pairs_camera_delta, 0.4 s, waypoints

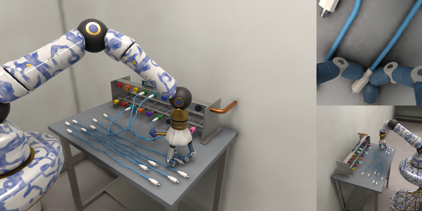R 71 206 795, 0 91 41, 58 -33 74, 8, tips 0 -16 132, 5 5 130, -9 7 130. Base. Camera 511, 0 -91 -41

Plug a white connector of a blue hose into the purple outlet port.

position x=-1 y=-37 z=-10 rotation rx=+0.5 ry=-1.9 rz=-0.7 grip=-8 thumb thumb_x=+0 thumb_y=+7 thumb_z=-3 index index_x=-5 index_y=-5 index_z=-4 middle middle_x=+4 middle_y=-4 middle_z=-3 | base forward=+0 left=+0 turn_left=+0.0
